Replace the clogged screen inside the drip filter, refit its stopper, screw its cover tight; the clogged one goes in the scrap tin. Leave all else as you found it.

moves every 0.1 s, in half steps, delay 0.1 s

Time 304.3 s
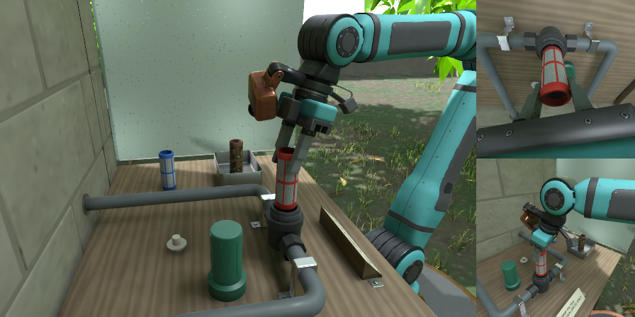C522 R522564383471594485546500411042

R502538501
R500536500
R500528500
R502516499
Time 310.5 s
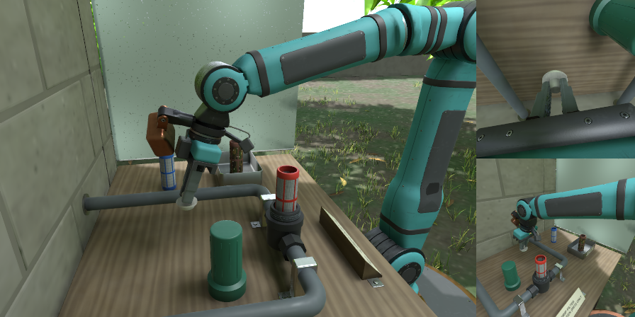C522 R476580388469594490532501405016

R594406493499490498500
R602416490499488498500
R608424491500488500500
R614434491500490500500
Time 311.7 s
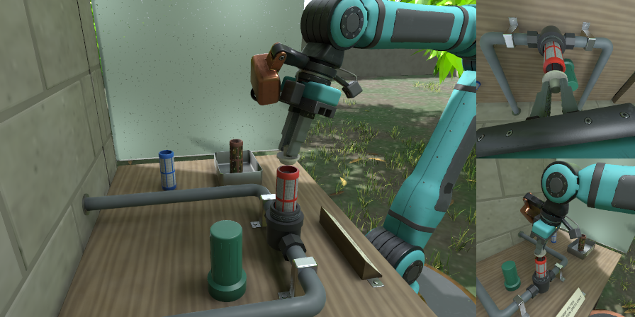C522 R524556384471595486546500411016

hold
hold
R502506499
R502514499
R502520499
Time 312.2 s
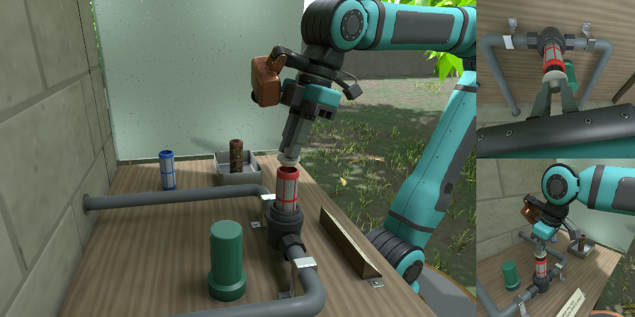C522 R524557384471595485546500411016

R502520499
R502518499
R502516501
hold
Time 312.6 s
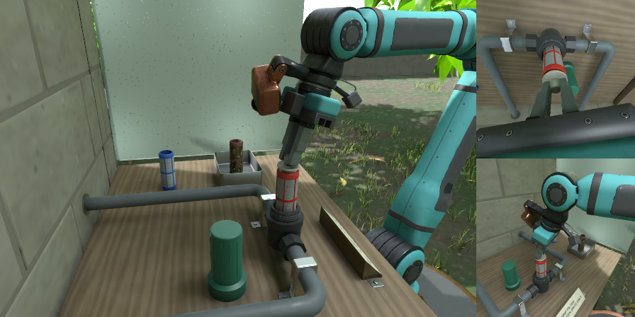C522 R524561384471595485546500411016

hold
R500500500
hold
hold
R500500500500498500526
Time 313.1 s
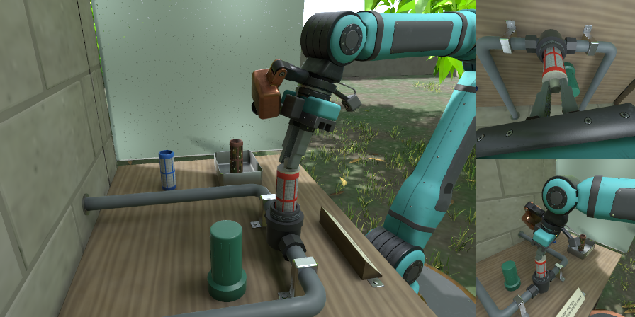C522 R524562384471595485546500411016

hold
hold
hold
R502494501
R507478504
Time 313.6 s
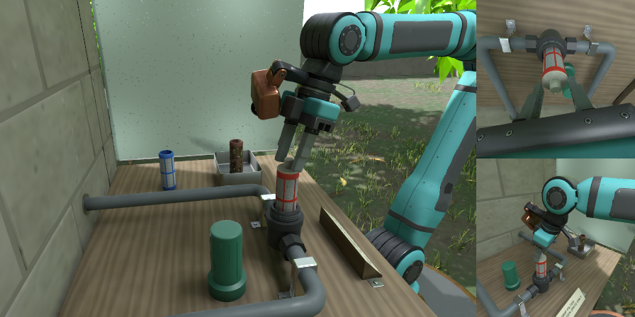C522 R524563384471595485546500411042

R512456505500496500500
R510438499501482498500
R499434490504468493504
R477452473507458489500
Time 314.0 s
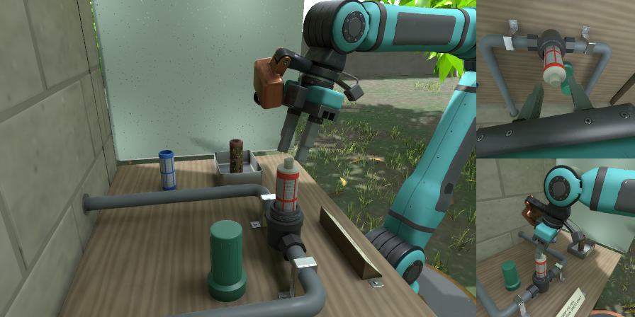C522 R525556384472595484550500413042

R459476462507454489506
R449500457508452491500
R450512459508452491507
R454518464510452493500
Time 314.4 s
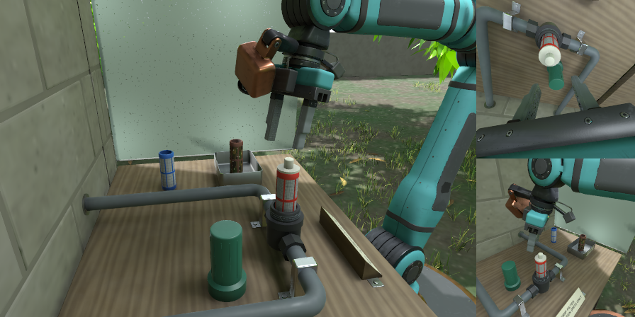C522 R519550379483597482572500430052

R456522465510452493507
R459526468510452493500
R461528468511452495507
R460532470511452497500
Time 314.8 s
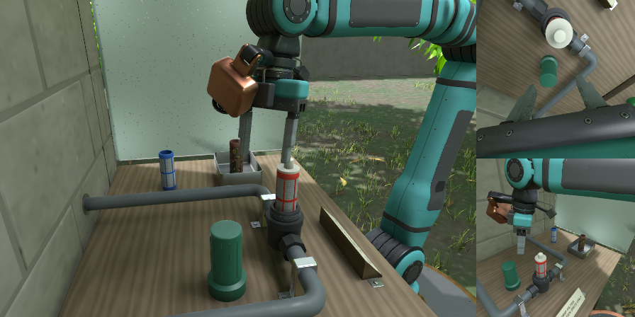C522 R511554372493599485590500456066

R460534470511452497506
R460540472511452497500
R460546472512452498500
R461554474513452500500
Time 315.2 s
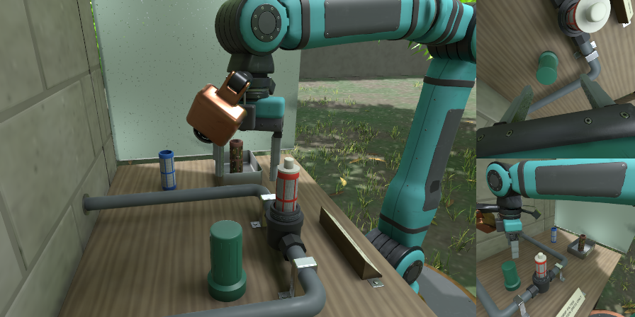C522 R503561366499600491599500485079

R464560477511454501500
R475558485508464500500
R487548491504476501500
R497528497
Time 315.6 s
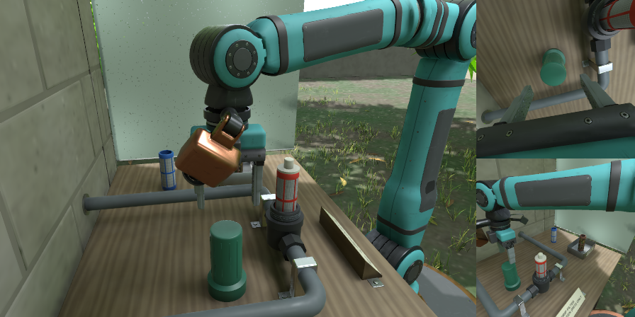C522 R496572362500600498599500514079

R500510500501496502500
hold
hold
R502498501
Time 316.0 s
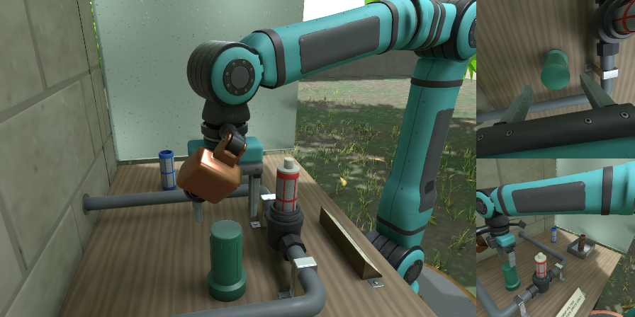C522 R496576361500600500598500519079

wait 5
R503518503
R503542503
R501568504
R501580502
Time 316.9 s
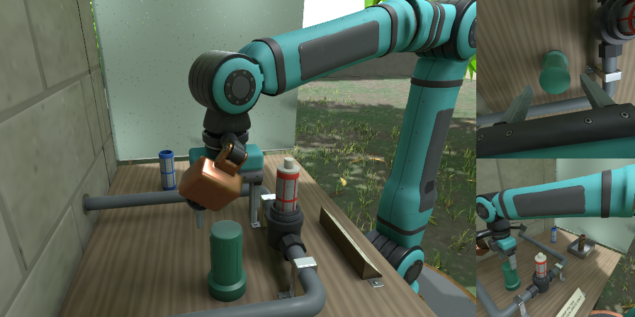C522 R496581362500600500598500519079

R501576502
R502560501
R502538501500500500500
R502520501
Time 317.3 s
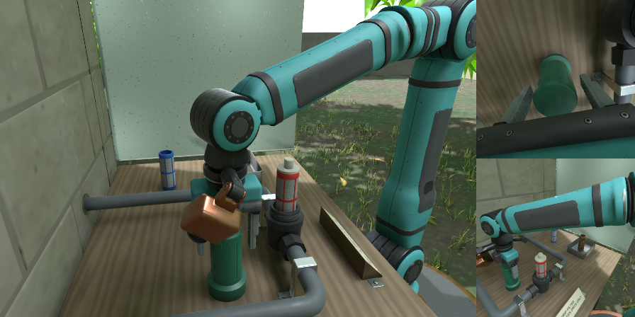C522 R496594362500600500598500519079

hold
hold
R501500502500500500460
R501500502500500500460
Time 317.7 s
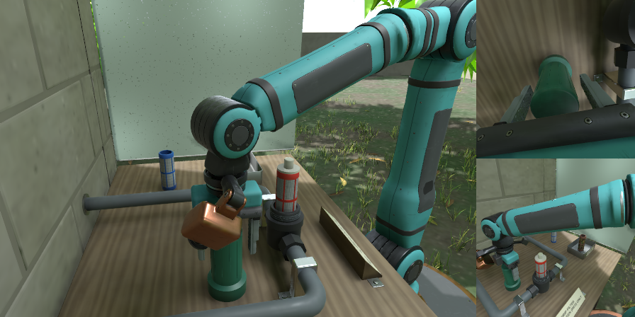C522 R496596362500600500598500519079

R502498499500500500460
R502498499500500500460
R502496499500500500490
R501498502500500500490
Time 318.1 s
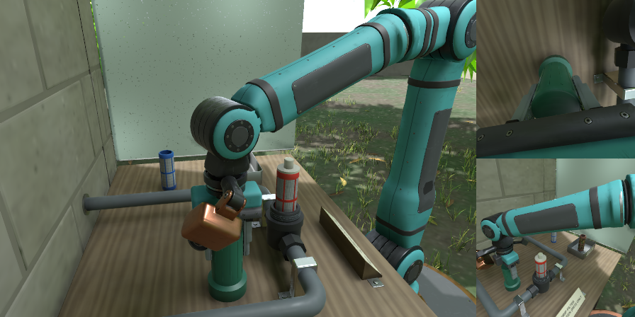C522 R496596362500600500598500519055

R501496502500500500490
hold
hold
R502498501
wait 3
R502472501500494500500
R502446501500486500500
R503410503500476500500
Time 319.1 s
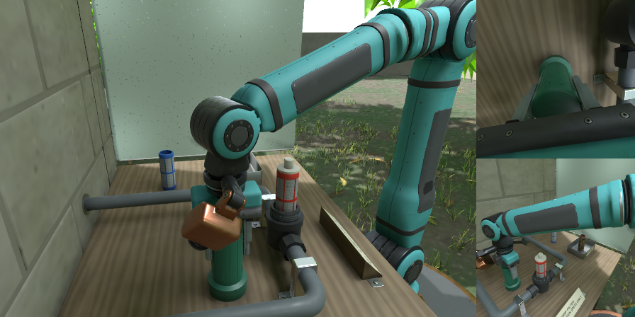C522 R496595362500600500598500519055

R506392505500466500500
R508380506500460500500
R511382509500458500500
R514390511500458500500
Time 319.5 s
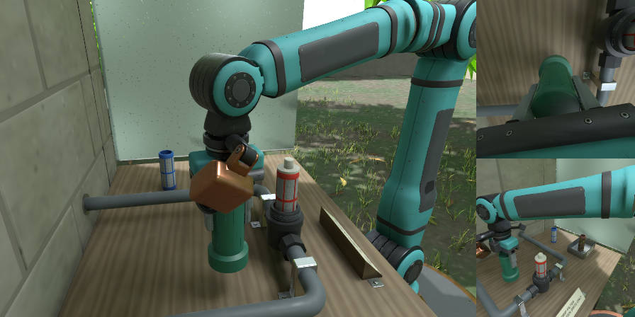C522 R496577362500600500593500538055

R517396514500456500500
R522400516500456500500
R527402521500456500500
R532406524500456500500
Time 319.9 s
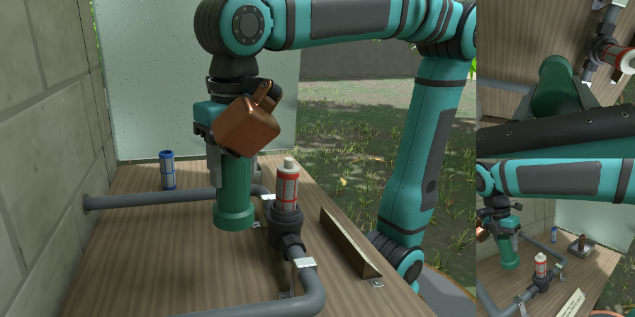C522 R499558364500600500579500562055

R536408529500456500500
R541412534500456500500
R552416541500456500500
R565428549500456500500
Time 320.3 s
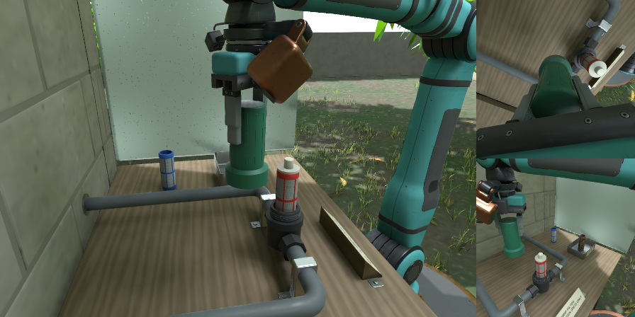C522 R505541369500600500558500581055

R574442559500458500500
R577478562500462500500
R572510558502466499500
R551534539502474499500
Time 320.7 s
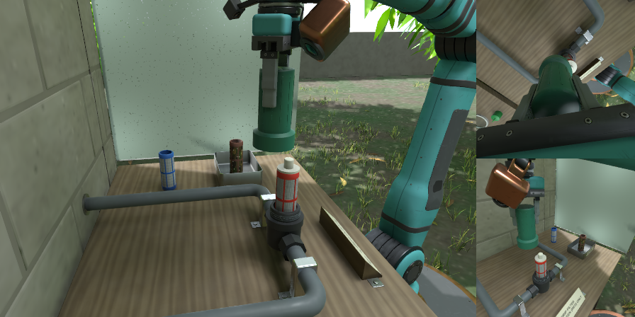C522 R518531379500600499534501594055

R527538521502484499500
R511528507
R503512503500498500500
hold
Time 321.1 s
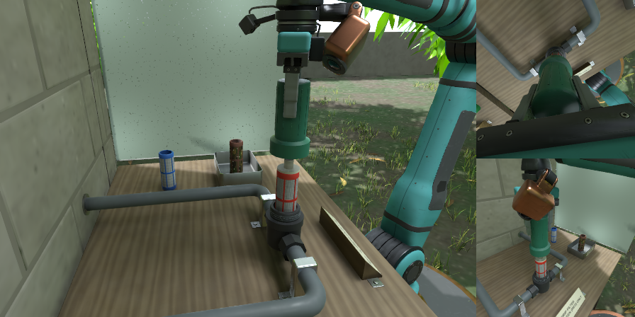C522 R524537384500600500522500598055

R502496501
hold
R502500501
R502516499
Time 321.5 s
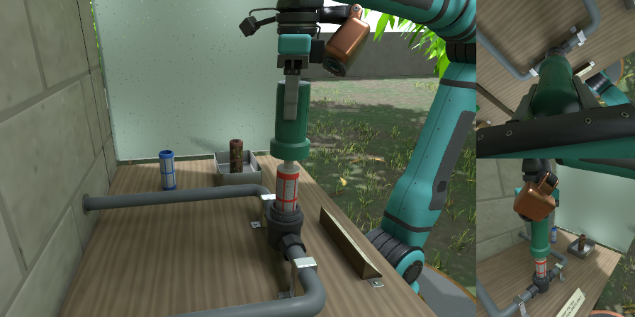C522 R524538385500600500522500598055

R502536499
R502556499
R502568501
R502574501
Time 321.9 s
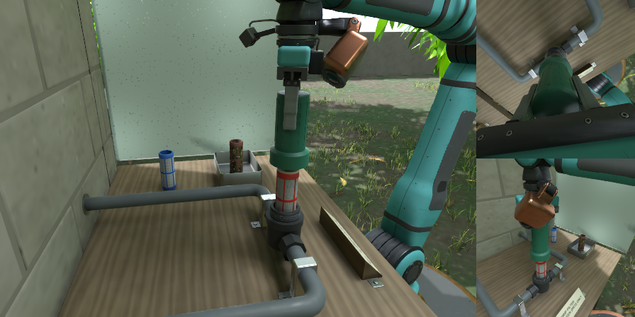C522 R524544384500600500522500598055

R502574501
R502572501
R502566501
R502554501
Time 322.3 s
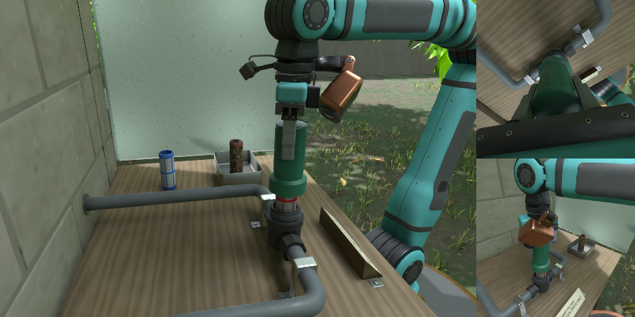C522 R524558384500600500522500598055

R502538501
R502528501
R500520500
hold
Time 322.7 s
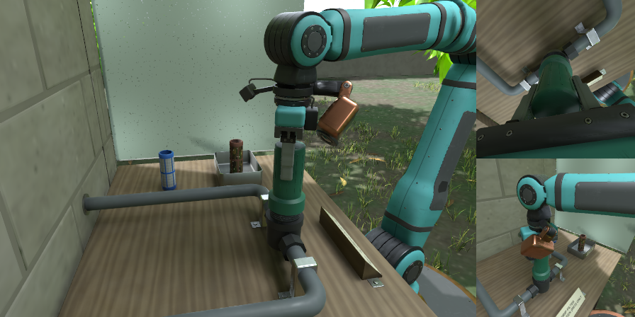C522 R524566385500600500522500598055

R502504499
hold
hold
R504500501500538500500
